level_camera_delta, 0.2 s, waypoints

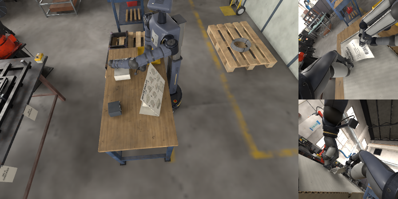R -339 1159 1189, -81 44 39, -40 -90 18, 0, tips 14 47 121, 23 52 123, 4 49 122, -10 43 56, -22 42 51. L -428 1213 1150, 0 100 0, 28 0 -96, 0, tips 35 -66 100, 20 -42 64, 5 -40 64, -10 -37 59, -22 -38 54. Base. Camera 1280, -5 85 52, 100 6 0

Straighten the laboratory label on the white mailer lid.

R500500500500500500500t499499500i496502500m500501500r500500500l500500500 L500503500499500500500t500501503i500500500m500500500r500500500l500501501 B500500500
